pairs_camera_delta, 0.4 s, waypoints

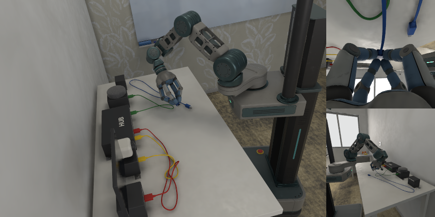R 65 -40 1260, 45 88 -13, 78 -46 -42, 14, tips 0 -20 155, 18 0 155, 0 12 158, -12 0 158. Base. Camera 778, -13 -81 -57

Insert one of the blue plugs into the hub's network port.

position x=-34 y=-15 z=-27 rotation rx=+3.6 ry=+23.3 rz=+16.2 grip=-14 thumb thumb_x=+0 thumb_y=+33 thumb_z=-22 index index_x=-48 index_y=+0 index_z=-47 middle middle_x=+0 middle_y=-1 middle_z=+0 ring ring_x=+0 ring_y=+0 ring_z=+0 | base forward=+0 left=+0 turn_left=+0.0
